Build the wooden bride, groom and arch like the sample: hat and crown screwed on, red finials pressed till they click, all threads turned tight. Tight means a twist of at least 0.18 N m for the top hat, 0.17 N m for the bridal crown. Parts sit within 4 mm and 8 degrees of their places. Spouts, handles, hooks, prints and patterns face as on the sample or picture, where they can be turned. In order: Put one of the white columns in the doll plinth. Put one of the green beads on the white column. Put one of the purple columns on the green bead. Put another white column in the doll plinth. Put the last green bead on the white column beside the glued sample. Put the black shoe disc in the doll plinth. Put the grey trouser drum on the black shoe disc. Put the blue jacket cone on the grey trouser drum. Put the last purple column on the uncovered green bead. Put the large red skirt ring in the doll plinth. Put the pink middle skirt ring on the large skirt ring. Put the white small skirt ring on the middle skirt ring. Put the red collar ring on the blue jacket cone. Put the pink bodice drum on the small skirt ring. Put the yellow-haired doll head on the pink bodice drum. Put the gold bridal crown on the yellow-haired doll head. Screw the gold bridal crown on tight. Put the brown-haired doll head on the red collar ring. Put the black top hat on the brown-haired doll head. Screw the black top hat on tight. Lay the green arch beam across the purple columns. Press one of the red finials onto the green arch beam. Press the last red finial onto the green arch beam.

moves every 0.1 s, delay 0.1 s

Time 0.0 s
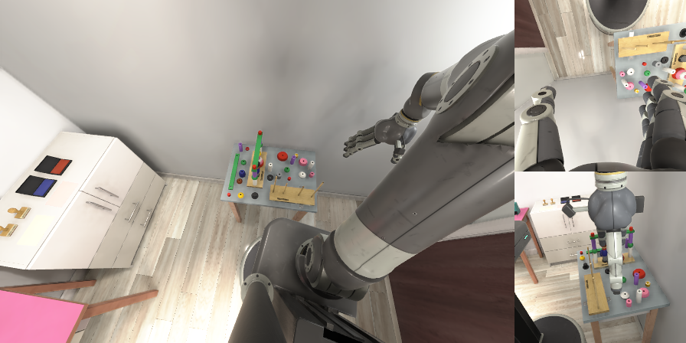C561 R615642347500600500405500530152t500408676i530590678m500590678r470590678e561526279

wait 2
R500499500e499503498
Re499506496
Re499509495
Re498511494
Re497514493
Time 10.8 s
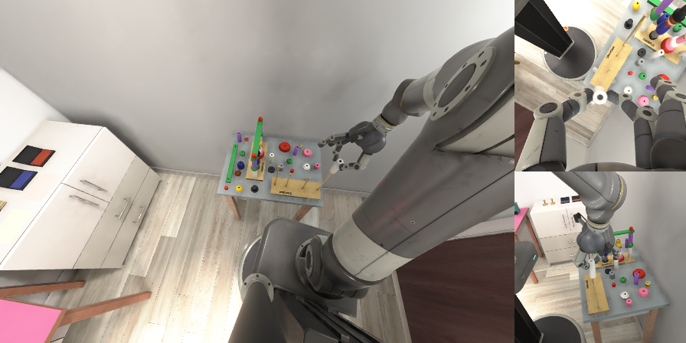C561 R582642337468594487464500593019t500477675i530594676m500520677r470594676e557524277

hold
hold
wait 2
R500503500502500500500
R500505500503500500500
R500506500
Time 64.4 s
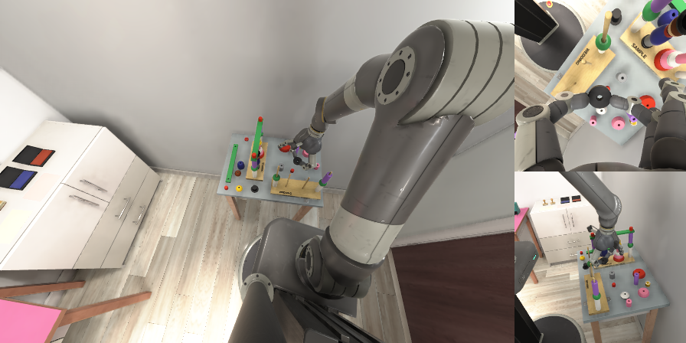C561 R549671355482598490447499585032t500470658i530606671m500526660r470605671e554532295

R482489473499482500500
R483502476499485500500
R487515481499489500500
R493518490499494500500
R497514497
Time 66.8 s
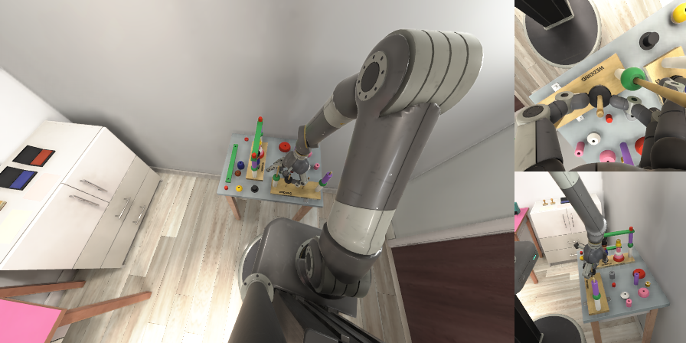C561 R540694343487598485425500567032t500470658i530606671m500526660r470605671e553538305

R501519501494500506500
R502516501492500507500
R501518501492500508500
R500519501494500507500
R501519500496500504500
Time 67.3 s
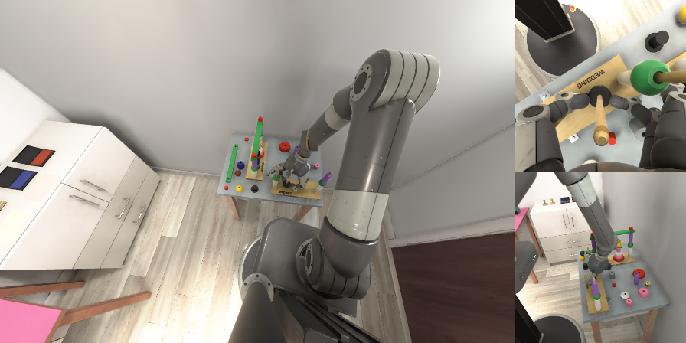C561 R541706343475593473425500567032t500470658i530606671m500526660r470605671e561550319

R500515500498500502500t500501500m500499500
R500511500t500499500m500501500
R500506500t500497500m500502500
Rt500496500m500504500
hold
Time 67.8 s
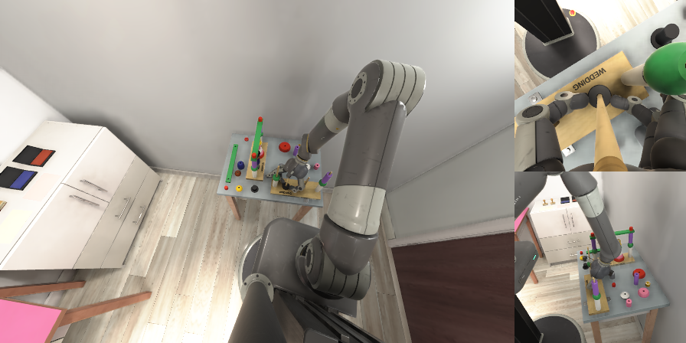C561 R541712343473591470425499566034t500469658i530606671m500527660r470605671e564558325

Rt500499500i500504497m500503500r500505497
R500498499i500511492r500512492
R500494499i500514490r500514491
R500488500i500514490r500512491
R500479500r500509493
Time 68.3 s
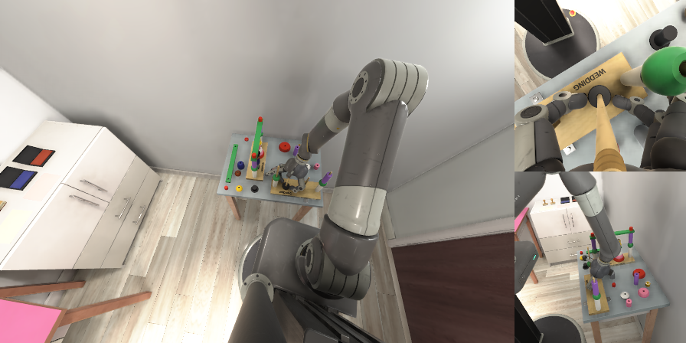C561 R541710342473592470425499566040t500467658i530616663m500530660r470617663e564557324

R500470500i500505496r500506495
R500465500i500503498
R500465500r500502498
R501469500
R501474501
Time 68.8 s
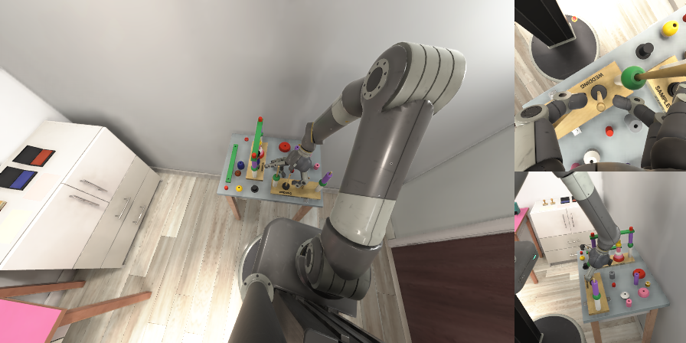C561 R540693343473592471425499566040t500467658i530625657m500530660r470624658e562545314

R501482501
R501490501499501500500
R501496501
hold
hold
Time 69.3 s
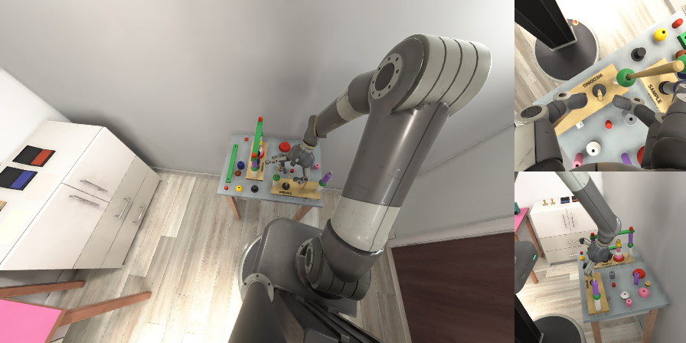C561 R541686343473592470426500567040t500467658i530625657m500530660r470624657e561541308

hold
Rt500498502m500502502
Rt500487512m500515512
Rt500467520m500537519
Rt500449517m500546516
Rt500453508m500540507
Rt500472500m500525500
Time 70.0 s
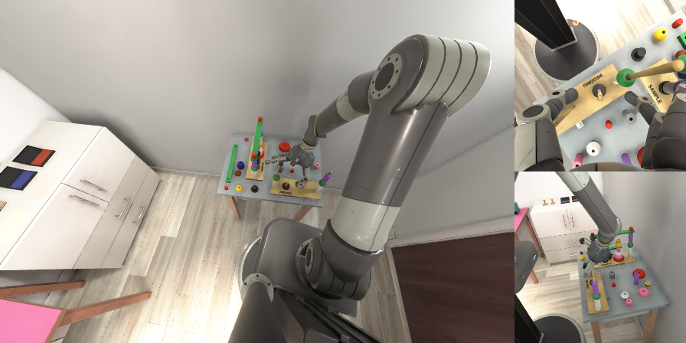C561 R541686343473592470426500567100t500440677i530625657m500563679r470624657e561541308

Rt500485497m500514498
Rt500494498
hold
R500496500t500507499m500491500
R500490500t500511500m500488500
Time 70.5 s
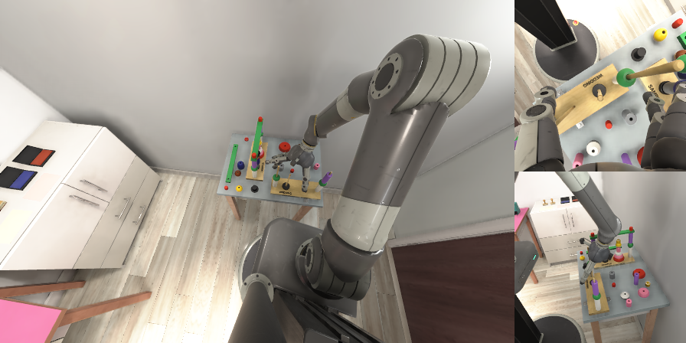C561 R541686343473592470426500567152t500408676i530625657m500590678r470624657e561541308

R500485500t500511500m500489500
R500482500t500509499m500490499
R500480502t500508499m500489499
R499480504501501499500t500507499m500489499
R499481507502503499500t500507500m500488500
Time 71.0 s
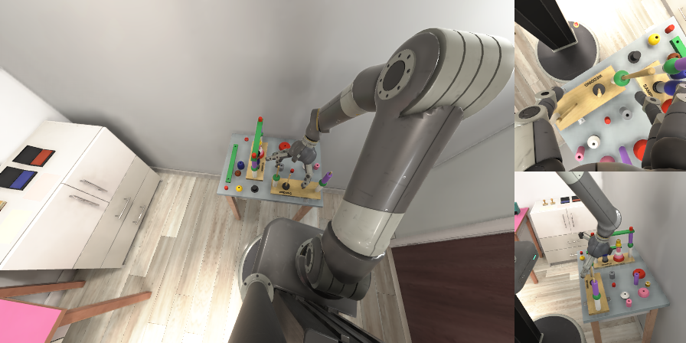C561 R541678343473592471426500567126t500422676i530625657m500572678r470624657e560537302

R498483509502505498500t500507500m500487501
R498488512502505498500t500507500m500487501
R497493513502505497500t500508500m500488500
R497497514502506497500t500509500m500489500
R498500514503506497500t500509500m500488500
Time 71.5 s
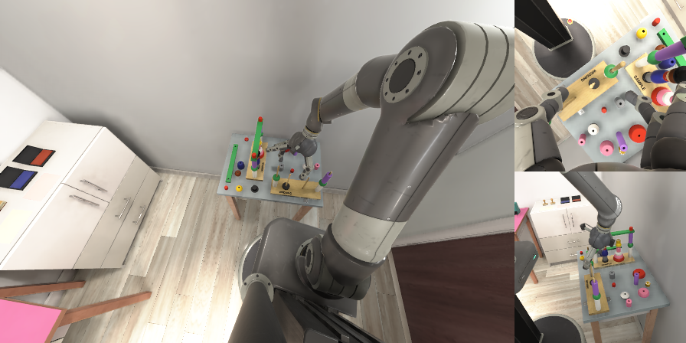C561 R540670349475594477432500573099t500432676i530625657m500554678r470624657e557533297

R498502514503506497500t500510500m500488500
R497503514502506497500t500510500m500488500
R497505514502506497500t500510500m500488500
R498508514503506497500t500509500m500495500
R498511513503505497500t500511500m500495500
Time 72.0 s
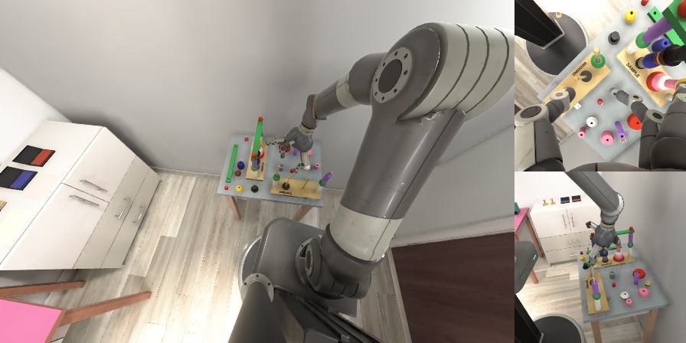C561 R539671357478596483441500581069t500444676i530625657m500537678r470624657e555534299

R498515511502504497500t500511500
R498517509502504498500t500512500
R499518508502504498500t500512500
R499518508502503498500t500502499i500499501m500496499r500499501
R498518508502503498500t500502499i500495504m500493498r500495505
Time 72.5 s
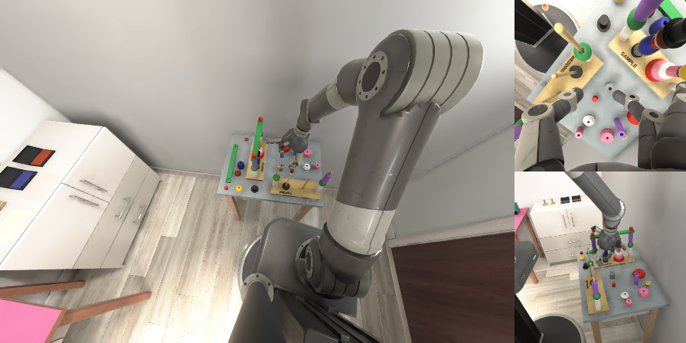C561 R538680363481598489448500586050t500459676i530625657m500533678r470624657e553538306

R498518508501504498500t500501500i500500499m500499500r500501500e492509512
R499519507501503498500t500505499i500499501m500497499r500498502
R498519508502503498500t500503500i500504497m500504501r500502498
R499518508502503498500t500501500i500501499m500501500
R499518508501503498500t500502501i500501499m500504501r500504496
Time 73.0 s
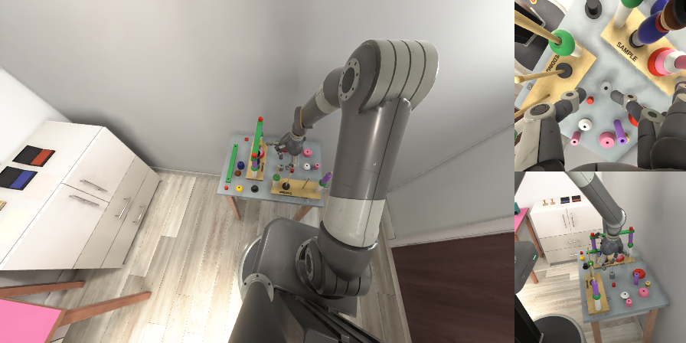C561 R537690368484598492454500589042t500463675i530624658m500529677r470621660e550544313

R498518508501504498500t500502500
R499517506501503498500i500504496r500504496
R500514503m500501500r500505496
R500509501t500501500
R500503501501500500500i500503498r500503497
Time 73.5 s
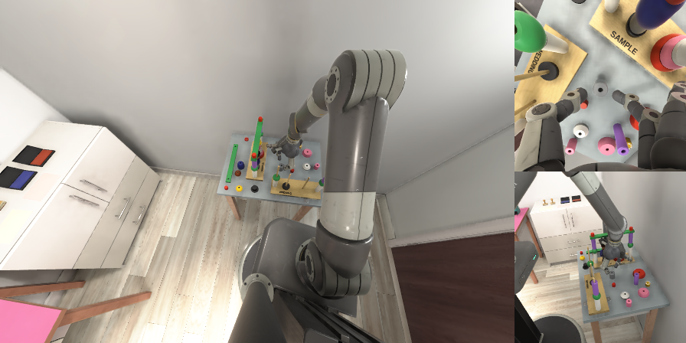C561 R536700372487599493458501591044t500465676i530622659m500532678r470622659e548550320

R500500500
Ri500503497
hold
hold
R500504500
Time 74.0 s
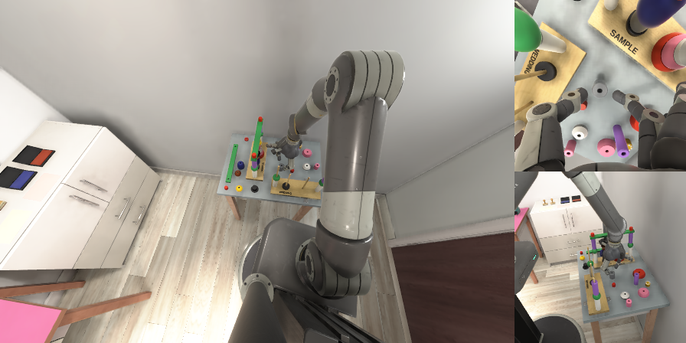C561 R536701372487599494458500591043t500466676i530625657m500532678r470625657e548550320

R500508500
R500513500
R500515500t500504500m500496500
R500513499t500505500m500495500
R500508500m500495500
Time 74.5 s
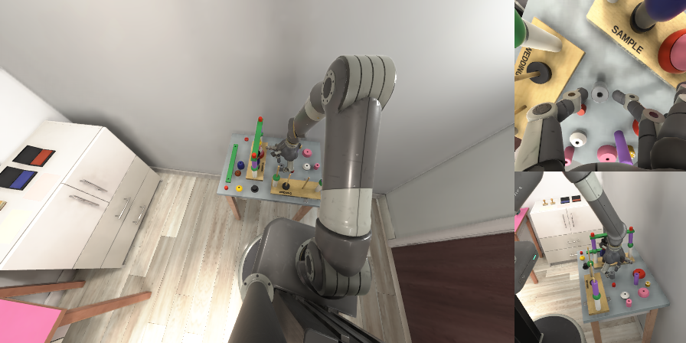C561 R536707372487599494458500591040t500467676i530625657m500531678r470625657e548554323

Rt500505500m500495500
Rt500505500m500495500
Rm500495500
Rt500500501m500499500
Rt500503499i500498502m500494498r500498502
R500495500t500507498i500493506m500489496r500493506
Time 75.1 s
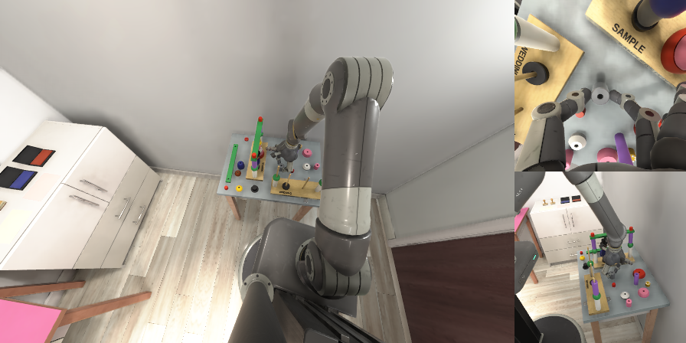C561 R536708372487599494458500591030t500472676i530625657m500526678r470625657e548555324

R500487499t500510497m500485495
R500476496i500492506r500492506
R501466492t500510497i500492506r500492506
R502457488500499500500i500492506m500486496r500492506
R503453485i500492505r500492505
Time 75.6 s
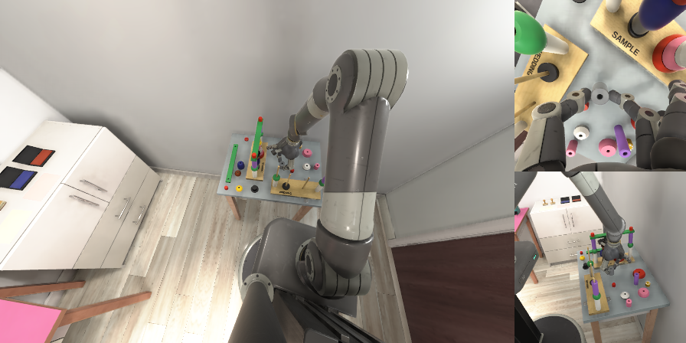C561 R536698370487599495458499591027t500473676i530616664m500524678r470616664e548548317

R503451484499498500500i500492505r500492505
R503451482i500492505r500492505
R503453479499498500500i500492505r500492505
R504456474499497500500i500492505r500492505
R505462468499496500500i500493504r500493504
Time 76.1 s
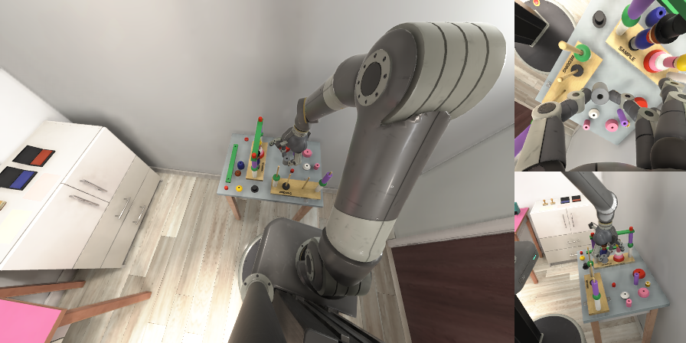C561 R538671360487599495455499590027t500473676i530604672m500524678r470604672e549532295

R506471465499496500500
R505493469499497500500
R504513476499498500500
R502518487
R501513496499499500500
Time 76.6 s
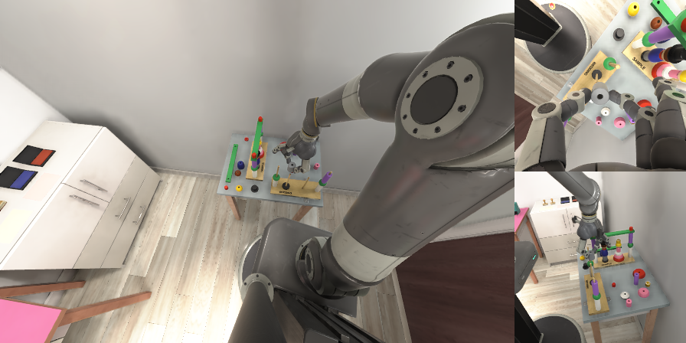C561 R540662344488599494450499587027t500473676i530598676m500524678r470598675e549524278

R500507499
hold
R500500500
hold
hold
